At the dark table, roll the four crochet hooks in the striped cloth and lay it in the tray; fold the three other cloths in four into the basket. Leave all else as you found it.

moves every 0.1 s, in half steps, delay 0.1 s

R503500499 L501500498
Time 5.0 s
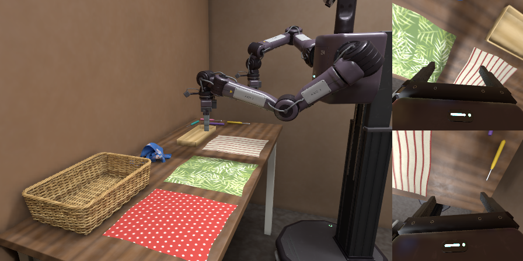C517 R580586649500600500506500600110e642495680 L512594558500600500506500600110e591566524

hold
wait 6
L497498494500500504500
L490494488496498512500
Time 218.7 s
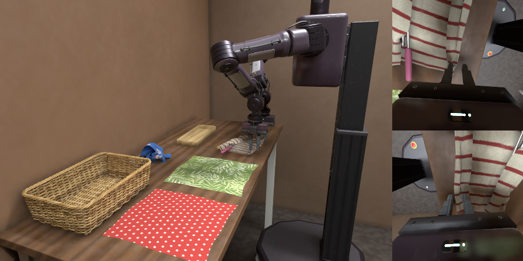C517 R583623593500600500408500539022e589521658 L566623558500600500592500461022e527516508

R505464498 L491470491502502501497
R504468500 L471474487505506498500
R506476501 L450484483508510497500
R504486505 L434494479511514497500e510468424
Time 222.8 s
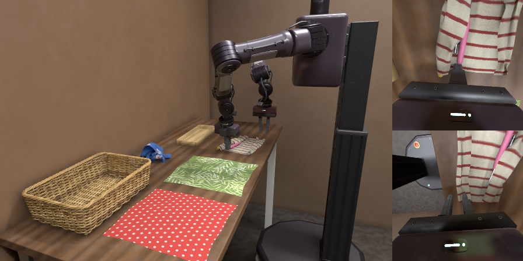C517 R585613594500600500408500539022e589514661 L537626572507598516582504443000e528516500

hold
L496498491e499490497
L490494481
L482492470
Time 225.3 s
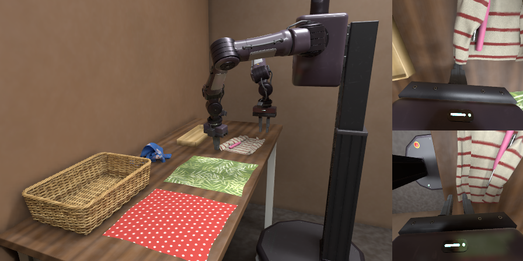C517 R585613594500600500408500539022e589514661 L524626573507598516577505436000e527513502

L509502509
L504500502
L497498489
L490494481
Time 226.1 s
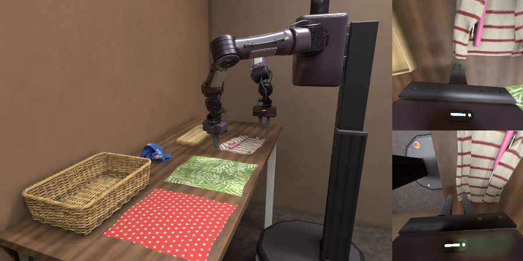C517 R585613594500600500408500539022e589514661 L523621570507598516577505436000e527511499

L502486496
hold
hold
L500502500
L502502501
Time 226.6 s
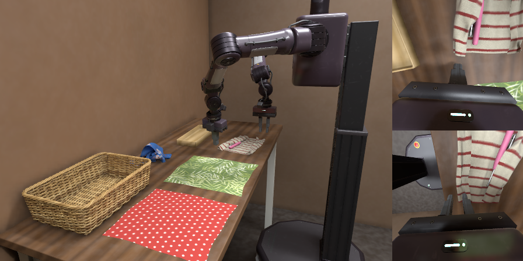C517 R585613594500600500408500539022e589514661 L523619569507598516577505436000e527509497

L509500509496500503500
L516498522494498503510
L523496534488496505506
L528496542486496506507e495496574
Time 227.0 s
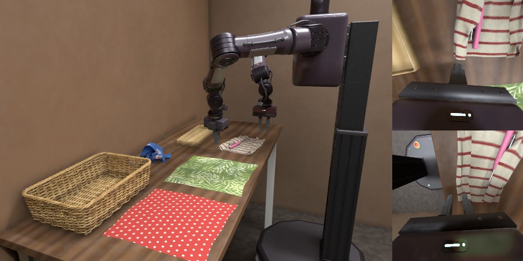C517 R585613594500600500408500539022e589514661 L525618572505599513578504437000e527509500

L531496545486496506500
L532498543486494506500
L528506537489496503500
L525512531495498502500
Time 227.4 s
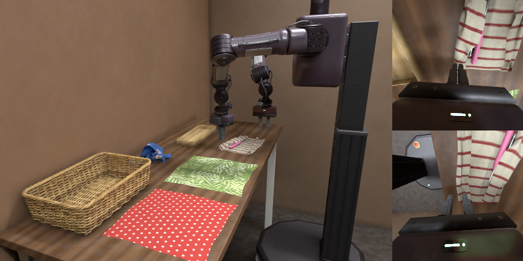C517 R585613595500600500408500539022e589514661 L531618582501600502580501440004e527509516

L517516520497500501500
L510518512499500502500
L504518505
L502516501
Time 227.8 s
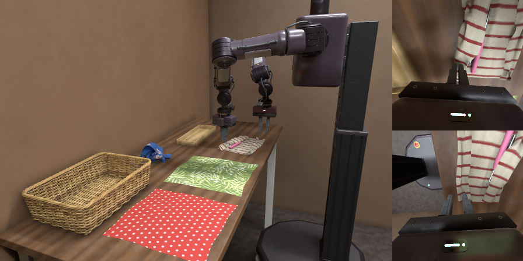C517 R585613595500600500408500539022e589514661 L534622586500600500580500440004e529513524

L501512498
L503508499
hold
L501502498
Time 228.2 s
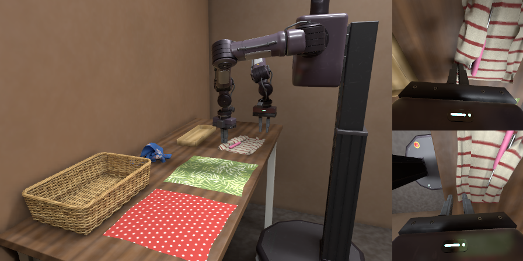C517 R585613594500600500408500539022e589514661 L534623586500600500580500440004e529514525

L501502498
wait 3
L503502499
L506502497
L510502494
L511502492
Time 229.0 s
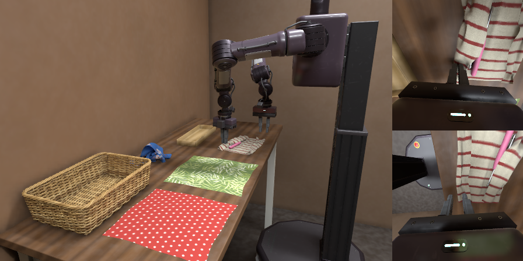C517 R585613595500600500408500539022e589514661 L534624586500600500580500440004e529514524

L511502492
L511502492
L514502491
L514502491
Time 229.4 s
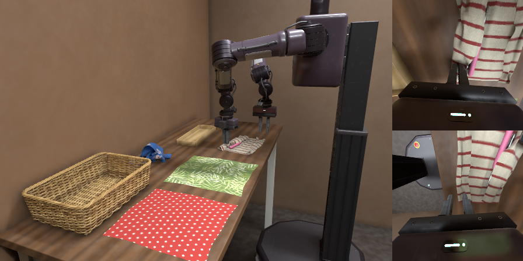C517 R585613595500600500408500539022e589514661 L537624585500600500580500440004e529514523

L511502492
L511502492
L511502492
L511502492
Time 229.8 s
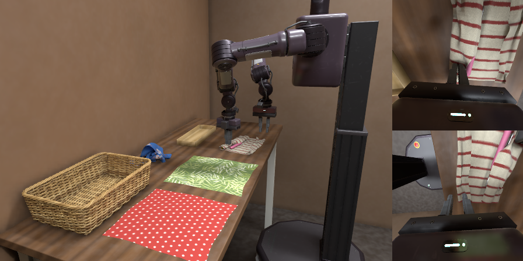C517 R585613594500600500408500539022e589514661 L539624583500600500580500440004e528514522

L513502493
L510502494
L507502495
hold
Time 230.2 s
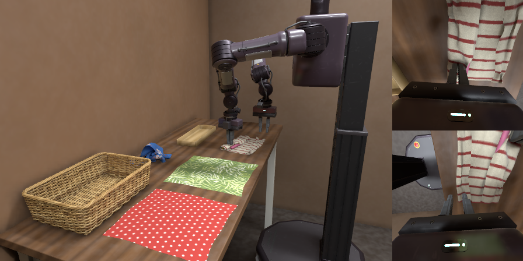C517 R585613594500600500408500539022e589514661 L541624581500600500580500440004e528515521

hold
hold
hold
L503496499e500492504
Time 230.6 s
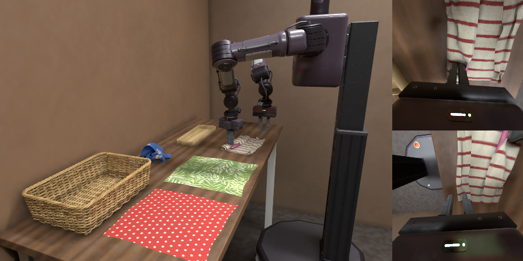C517 R585613595500600500408500539022e589514661 L541624581500600500580500440004e528515521

L503490499
L503484499
R500502500500500500504 L502478496500498500507
R496502503 L510476489500494500500
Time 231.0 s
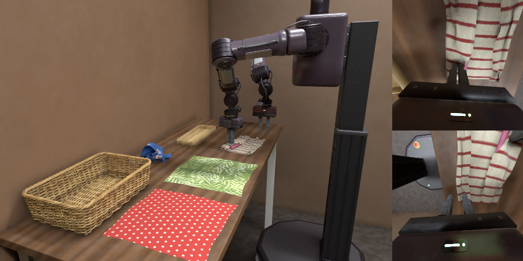C517 R585613595500600500408500539022e589514661 L542621581500600500580500440004e528513520

R490506506500500500508 L520478479500488500518
R484508510 L533484463500480500500
R480510512500500500512 L542490454500476500521
R477514513 L548498455500478500500
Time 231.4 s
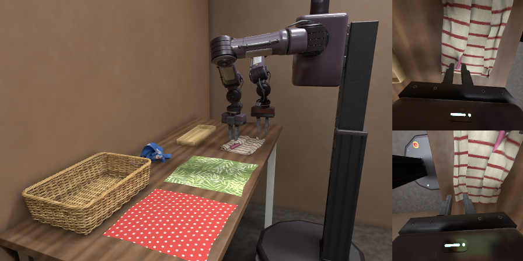C517 R583614596500600500408500539030e590514662 L546616576500600500585500448022e527511515

R480516512500500500503 L548504460500480500506e499508475
R484518510 L544510467500488500500e500506487
R487518507 L538514475500494500500
R491514504 L529514483
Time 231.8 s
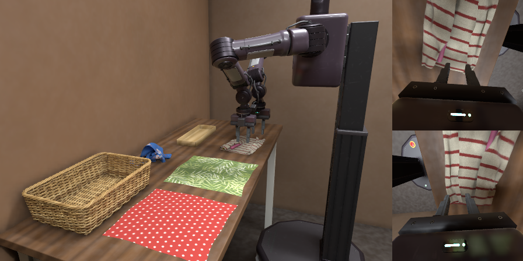C517 R578617599500600500408500539037e591514663 L555617568500600500592500460037e527512509

R495510502 L521510490
R497506501 L512506495
hold
hold
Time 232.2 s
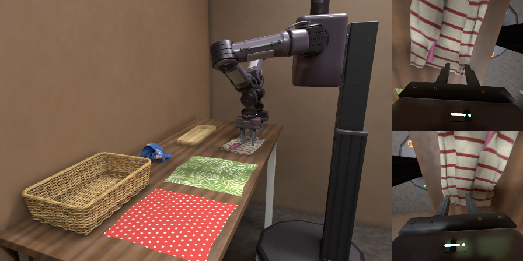C517 R576619599500600500408500539037e591515663 L560619565500600500592500461037e527514509

R501510498 L503510499
R503520499 L503520499
R503528499 L503528499
R504532497 L503532499
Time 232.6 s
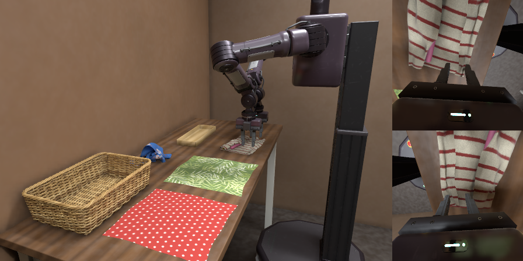C517 R576621599500600500408500539037e591517663 L560621565500600500592500461037e527516509

R503526499 L503526499
R502518501 L500518500
R501510498 L503512499
R501506498 L501508498
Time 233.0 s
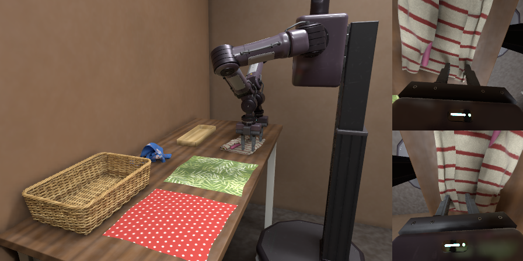C517 R576626599500600500408500539037e591520662 L560626565500600500592500461037e528519510

hold
hold
R503502499 L502502501
hold
hold
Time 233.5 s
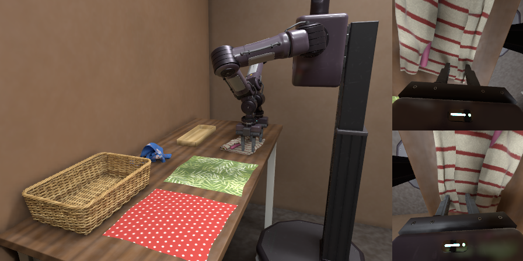C517 R576627599500600500408500539037e591520661 L560627565500600500592500461037e528520510

R500502500 L501502498
R500504500500500500496 L501504498500500500495
hold
R503502499500500500495
